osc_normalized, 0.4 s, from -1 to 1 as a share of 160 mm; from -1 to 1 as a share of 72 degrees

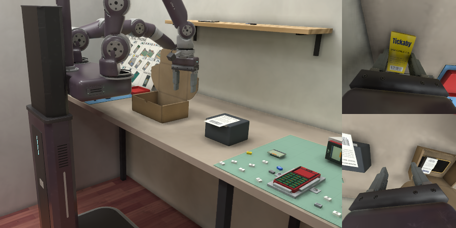R 277 -340 1009, 1 0 -100, -39 92 -1, 63. L 631 146 868, 5 -1 -100, -99 11 -5, 54. Base. Camera -571 -1302 1306, 60 74 -30, 78 -62 2

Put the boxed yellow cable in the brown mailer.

[0.000, 0.000, 0.000, 0.000, 0.000, 0.000, -0.35, -0.351, -0.090, 0.172, 0.001, 0.000, -0.133, -0.13, 0.000, 0.000, 0.000]
